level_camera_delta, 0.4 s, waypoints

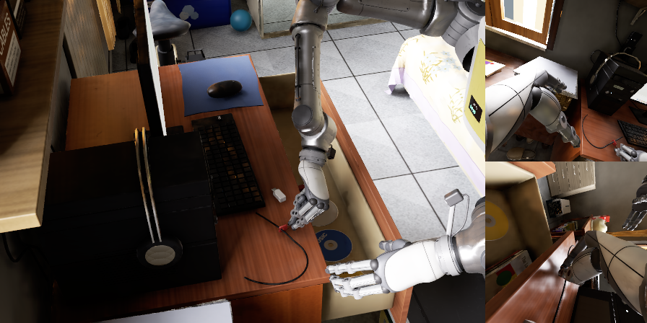R 62 1034 973, -59 76 -27, 42 0 -91, 0, tips 17 42 134, 18 55 135, 7 48 68, -11 46 61. L 159 831 693, -49 60 64, 80 3 59, 104, tips 9 10 133, 25 -112 135, 6 -113 135, -11 -113 131. Camera 1852, -4 65 76, 100 6 0

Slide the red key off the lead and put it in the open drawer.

R490500515500470500501t502520491i504479490m500500499r500500499 L500500501
